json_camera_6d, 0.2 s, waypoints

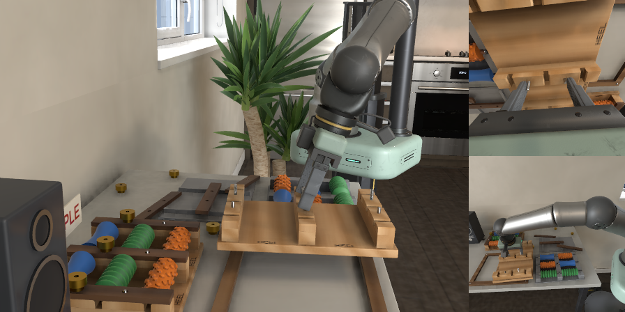R 119 65 895, -33 91 26, -7 26 -96, 70. Base. Camera 409, 2 -97 -26
{"arm": {"position": [0.119, 0.065, 0.895], "rotation": [0.943, 0.331, 0.022, -0.068, 0.255, -0.964], "gripper": 0.070}, "base": [0.000, 0.000, 0.000]}

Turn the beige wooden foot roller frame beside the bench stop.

{"arm": {"position": [0.119, 0.087, 0.906], "rotation": [0.934, 0.356, -0.030, -0.129, 0.255, -0.958], "gripper": 0.060}, "base": [0.000, 0.000, 0.000]}
